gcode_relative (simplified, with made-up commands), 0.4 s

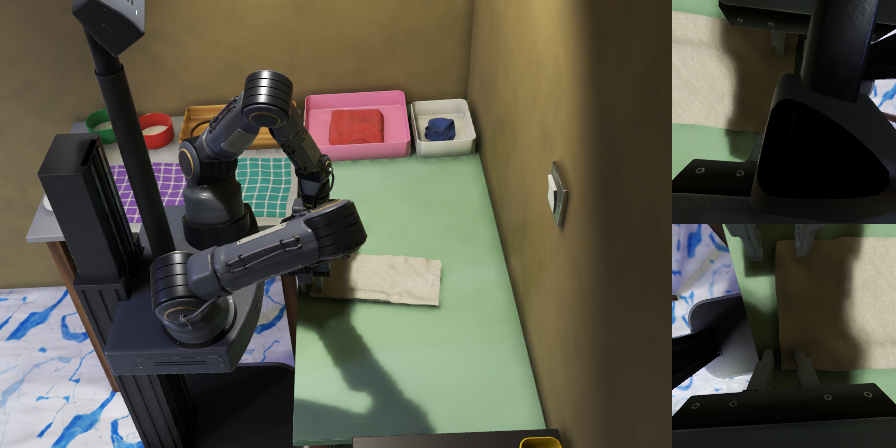R 286 49 19, 4 12 -99, 99 -10 3, 27. L 302 160 57, -2 -12 -99, -100 10 0, 27. Base. Camera 435 -1176 1368, -5 73 -68, 100 1 -6

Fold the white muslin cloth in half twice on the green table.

T1 G91 G1 X-0.5 Y0.7 Z-2.1
